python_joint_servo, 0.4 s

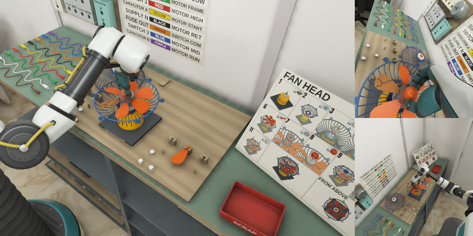R joints 28 40 88 68 -93 -47, 499 -386 163, 0 -1 -100, 59 81 -1, 27, tips 15 26 124, 24 68 125, 5 68 125, -10 42 56, -22 41 51. Torso joints 450. Base. Camera 18 -861 731, 60 35 -72, 52 -85 1
arm.servo_j([0.492, 0.695, 1.539, 1.193, -1.625, -0.828])
arm.gripper.move(0.027)
arm.move_thumb(0.015, 0.026, 0.124)
arm.move_index(0.024, 0.068, 0.125)
arm.move_middle(0.005, 0.068, 0.125)
arm.move_ring(-0.010, 0.042, 0.056)
arm.move_little(-0.022, 0.041, 0.051)
torso.move(0.450)
base.move(0.000, 0.000, 0.000)

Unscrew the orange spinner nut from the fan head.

arm.servo_j([0.635, 0.634, 1.350, 1.216, -1.831, -1.165])
arm.gripper.move(0.032)
arm.move_thumb(0.015, 0.022, 0.124)
arm.move_index(0.024, 0.072, 0.125)
arm.move_middle(0.005, 0.071, 0.125)
arm.move_ring(-0.011, 0.042, 0.056)
arm.move_little(-0.021, 0.041, 0.051)
